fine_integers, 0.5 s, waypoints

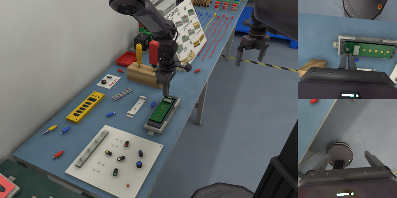R 403 -187 936, 0 0 -100, 0 -100 0, 110. L 424 205 845, 0 0 -100, -71 70 0, 5. Base. Camera -353 550 1493, 74 -25 -63, -33 -94 -1
40289,-18664,93614,31411,-1,-33,11000,42433,20540,84516,-12113,28974,-51,548,0,0,0

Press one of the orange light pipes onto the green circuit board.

40275,-18620,93637,31417,-5,-29,11000,42441,20522,84406,-12114,28956,-100,0,-4,1,-1
